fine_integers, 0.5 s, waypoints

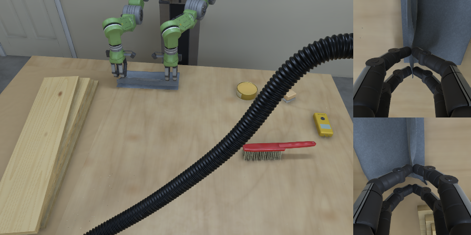R 633 -229 927, 0 0 -100, 100 -3 0, 0, tips 19 -6 147, 18 8 148, -18 5 147, -18 -4 146. L 631 28 927, 0 0 -100, -100 -2 0, 0, tips 18 5 148, 18 -9 148, -18 -6 148, -18 8 147. Camera 1725 173 1784, -69 -8 -72, -11 99 0
63315,-22894,92669,22506,21912,7,0,1870,-610,14742,1842,809,14804,-1842,470,14693,-1842,-446,14599,63069,2764,92686,-22440,21955,11,0,1839,547,14758,1842,-877,14803,-1842,-567,14779,-1842,805,14741

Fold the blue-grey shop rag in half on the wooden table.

59315,-22964,95839,22510,21911,4,0,1877,2119,13081,1842,-3066,12229,-1842,-3053,12241,-1842,2829,12378,59194,2715,95896,-22438,21950,8,0,1837,-2181,13135,1842,3035,12209,-1842,3119,12279,-1842,-2941,12261
